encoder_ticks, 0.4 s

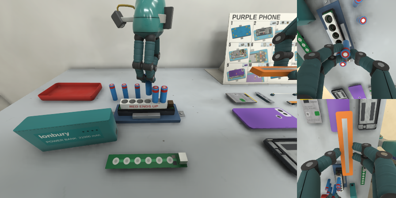R joints 96 89 -77 131 -83 79 63, 367 -263 171, -1 1 -100, -100 -2 1, 18, tips 0 -18 145, 12 17 146, -12 17 146. L joints 110 37 -88 98 -84 76 62, 436 -4 124, -2 0 -100, 93 -37 -2, 8, tips 0 14 145, 12 -14 147, -12 -9 145. Torso joints 444. Base. Head 0 38. Camera 191 0 237, 79 0 -62, 0 -100 0
3140,3062,1169,3543,1104,2948,2762,18,0,-18,145,12,17,146,-12,17,146,3295,2465,1043,3165,1094,2915,2752,8,0,14,145,12,-14,147,-12,-9,145,444,0,0,2048,2047,2481

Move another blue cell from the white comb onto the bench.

3141,3062,1169,3543,1104,2948,2763,4,0,11,131,12,-6,135,-12,-6,135,3257,2368,1032,2953,1084,2905,2632,0,0,9,143,12,-5,144,-12,-7,145,444,0,0,2048,2047,2481
